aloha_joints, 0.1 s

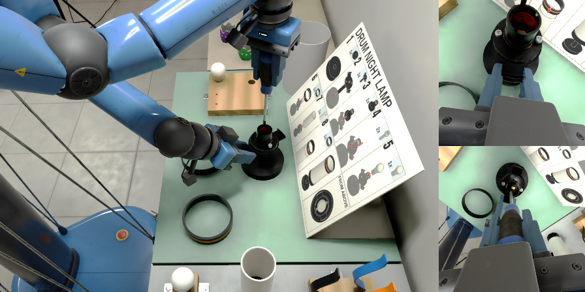R joints -32 45 61 0 -104 -27, 594 101 1090, 2 2 -100, 85 -53 1, 29. L joints -34 10 67 -46 -63 81, 550 69 881, 61 36 -70, 51 -86 -1, 28. Torso joints 832. Base. Camera 525 -444 1554, -4 62 -78, 100 1 -5
[-0.597, 0.183, 1.162, -0.804, -1.103, 1.414, 0.29, -0.552, 0.782, 1.057, 0.001, -1.811, -0.463, 0.31, 0.832, 0.000, 0.000, 0.000]

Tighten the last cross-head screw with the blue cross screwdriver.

[-0.596, 0.182, 1.164, -0.801, -1.101, 1.415, 0.00, -0.530, 0.787, 1.051, 0.014, -1.815, -0.978, 0.21, 0.832, 0.000, 0.000, 0.000]
